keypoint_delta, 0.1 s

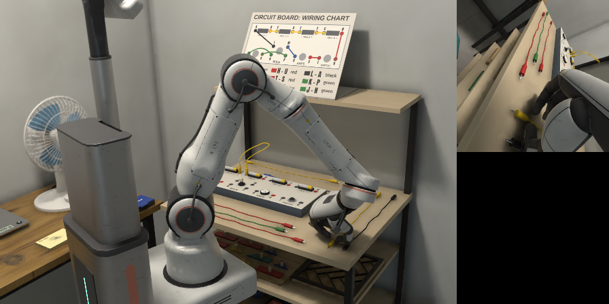R 285 765 1314, 31 90 29, -67 -1 74, 8, tips 24 46 155, 25 88 157, 9 62 105, -14 57 94, -31 56 84. Camera 1519, -2 34 94, 100 5 0

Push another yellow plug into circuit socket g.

R500497500496501504502501497t500500501i500499500m500500500r500500500l501500500
